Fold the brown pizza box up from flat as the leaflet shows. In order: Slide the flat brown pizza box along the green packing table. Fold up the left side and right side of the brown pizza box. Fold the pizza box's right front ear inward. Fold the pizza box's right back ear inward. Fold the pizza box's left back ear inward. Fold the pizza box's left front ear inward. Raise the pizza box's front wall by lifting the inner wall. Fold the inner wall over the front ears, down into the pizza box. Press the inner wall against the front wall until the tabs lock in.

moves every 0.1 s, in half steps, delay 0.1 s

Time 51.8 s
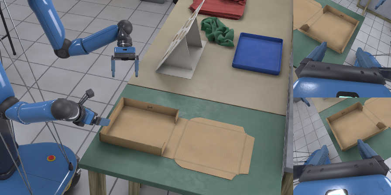C536 R463766574546564561579501439094e374759577 L486766647504564423400500495094e410759693

L498500499
L497500501
L496500500
hold
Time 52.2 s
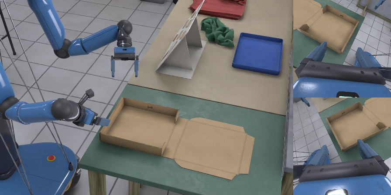C536 R463766574546564561580501439094e374759577 L486766646504564424400500495094e410759693

hold
hold
hold
hold
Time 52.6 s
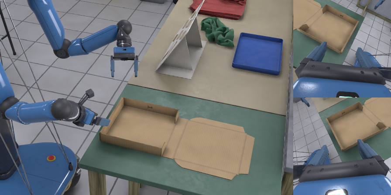C536 R463766574546564561580501439094e374759577 L485766646504564424400500495094e409759693

hold
hold
hold
hold
